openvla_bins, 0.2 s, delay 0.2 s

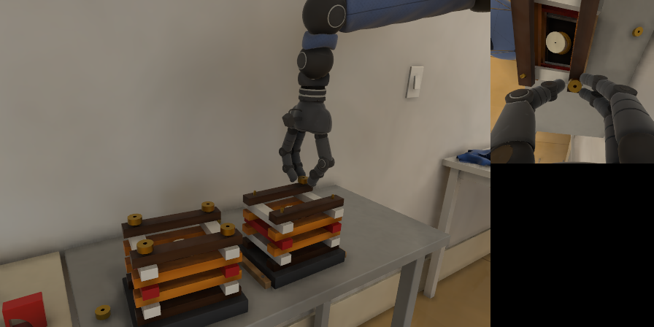R 143 28 828, -3 95 31, -61 -27 75, 25, tips 0 -24 176, 15 23 178, -15 24 178. Base. Camera 456, 2 -95 -31

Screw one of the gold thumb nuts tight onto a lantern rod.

128 127 128 128 116 124 55 128 128 128 128 128 127 128 128 128 128 128 128
